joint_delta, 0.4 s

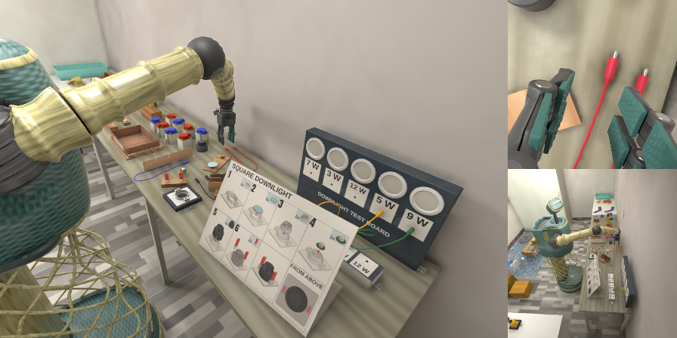R joints 106 -10 45 65 -48 -56 -33, 826 232 83, 0 4 -100, 100 -5 0, 45. Torso joints 680. Base. Camera 203 -853 685, 51 68 -53, 81 -58 4

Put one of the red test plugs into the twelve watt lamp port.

R461486491451498498467475 B500500500
